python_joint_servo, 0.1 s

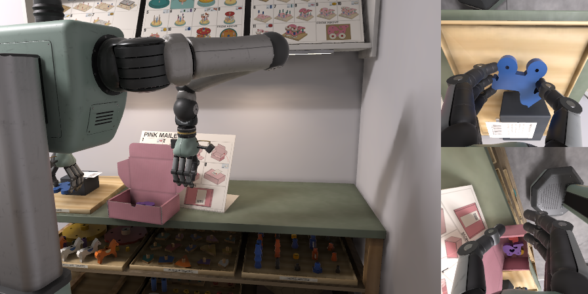R joints 99 41 -111 131 -72 -9 -1, 399 -160 165, 7 3 -100, -100 2 -7, 30, tips 0 -25 145, 23 23 147, 0 23 147, -23 23 147. L joints 91 71 -118 113 -63 -12 48, 415 394 76, 4 1 -100, -16 99 0, 69, tips 0 44 145, 23 -34 146, 0 -42 147, -23 -39 147. Torso joints 860. Base. Camera -588 -682 508, 90 37 -21, 38 -93 -2
right.servo_j([1.726, 0.711, -1.945, 2.280, -1.250, -0.155, -0.025])
right.gripper.move(0.030)
right.move_thumb(0.000, -0.025, 0.145)
right.move_index(0.023, 0.023, 0.147)
right.move_middle(0.000, 0.023, 0.147)
right.move_ring(-0.023, 0.023, 0.147)
left.servo_j([1.583, 1.247, -2.060, 1.975, -1.097, -0.215, 0.846])
left.gripper.move(0.069)
left.move_thumb(0.000, 0.044, 0.145)
left.move_index(0.023, -0.034, 0.146)
left.move_middle(0.000, -0.042, 0.147)
left.move_ring(-0.023, -0.039, 0.147)
torso.move(0.860)
base.move(0.000, 0.000, 0.000)

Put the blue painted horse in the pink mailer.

right.move_thumb(0.000, -0.025, 0.146)
right.move_index(0.023, 0.024, 0.147)
left.servo_j([1.658, 1.327, -2.010, 2.133, -1.197, -0.313, 0.924])
left.gripper.move(0.054)
left.move_thumb(0.000, 0.012, 0.138)
left.move_index(0.023, -0.020, 0.143)
left.move_middle(0.000, -0.018, 0.142)
left.move_ring(-0.023, -0.019, 0.143)
